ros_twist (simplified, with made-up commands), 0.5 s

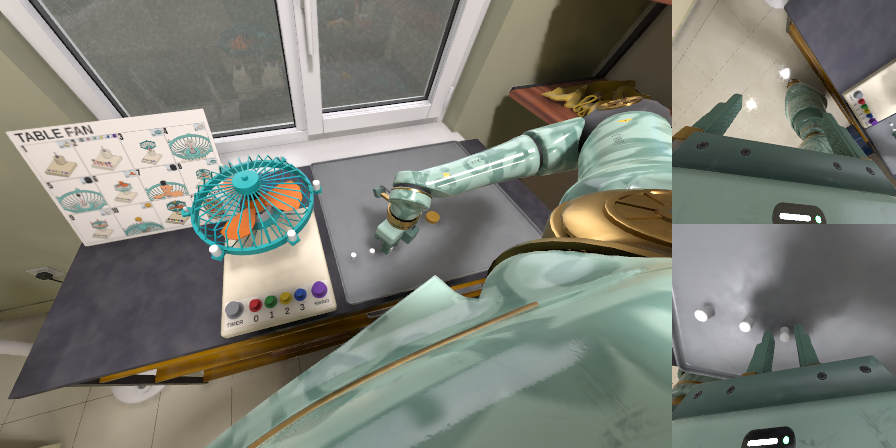R 307 -329 29, 0 0 -100, 17 -99 0, 29. L 305 417 386, 0 -1 -100, 28 -96 0, 110. Base. Head -34 55. Camera 137 -40 556, 48 -32 -82, -55 -83 0

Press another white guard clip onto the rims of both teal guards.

right_twist: {linear: {x: 0.000, y: 0.000, z: -0.009}, angular: {x: 0.00, y: 0.00, z: 0.00}}
right_gripper: {position: 0.029}
left_twist: {linear: {x: 0.000, y: 0.000, z: 0.000}, angular: {x: 0.00, y: 0.00, z: 0.00}}
left_gripper: {position: 0.110}
cmd_vel: {linear: {x: 0.000, y: 0.000}, angular: {z: 0.000}}
head: {pan: 0.00, tilt: 0.00}
